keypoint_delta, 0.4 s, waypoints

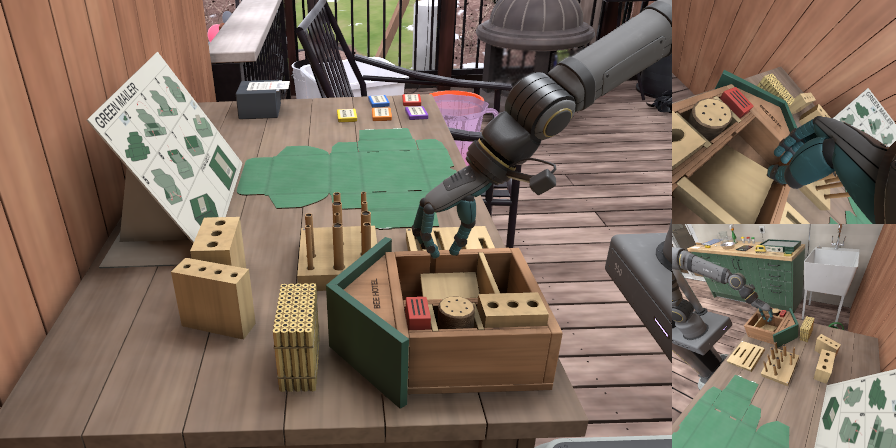R 130 430 693, 0 100 0, -100 0 0, 13, tips 12 27 105, 18 52 105, 4 53 105. Base. Camera 1400, -2 49 87, 100 3 0

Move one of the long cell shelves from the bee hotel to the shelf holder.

R500500500504500500495500500t500500500i500500500m500500500 B440511499
